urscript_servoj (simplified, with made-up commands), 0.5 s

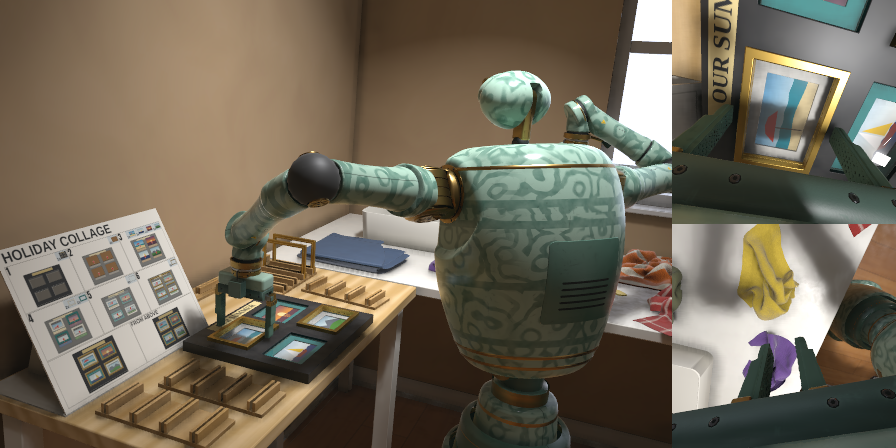R joints 103 84 -55 129 -137 162 -94, 321 -370 306, -1 1 -100, -96 29 1, 26. L joints 72 118 -94 114 -108 68 -70, 225 580 43, -1 0 -100, -73 -68 0, 110. Torso joints 253. Base. Camera -1041 946 605, 89 -40 -24, -40 -92 6
right: servoj([1.7932, 1.4674, -0.9520, 2.2524, -2.3872, 2.8338, -1.6446])
right: rq_move(195)
left: servoj([1.2609, 2.0524, -1.6407, 1.9863, -1.8882, 1.1787, -1.2221])
left: rq_move(0)
set_torso([0.253])
set_base([0.000, 0.000, 0.0000])

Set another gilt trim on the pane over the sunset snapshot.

left: servoj([1.2426, 1.9302, -1.4388, 2.0217, -1.9558, 1.3758, -0.8651])
left: rq_move(159)
set_base([0.000, 0.000, -0.0004])
